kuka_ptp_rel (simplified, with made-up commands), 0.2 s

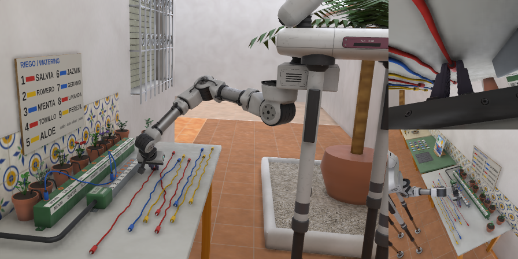R joints 29 101 -126 95 72 -91 -32, 776 -74 16, 12 -70 -70, 98 18 0, 12. Torso joints 653. Base. Camera 89 1435 592, 31 -92 -23, -95 -32 2

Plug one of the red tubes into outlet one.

PTP_REL {A1 0.31, A2 0.40, A3 0.69, A4 0.13, A5 0.72, A6 -0.19, A7 -0.13}
GRIP(0.0)
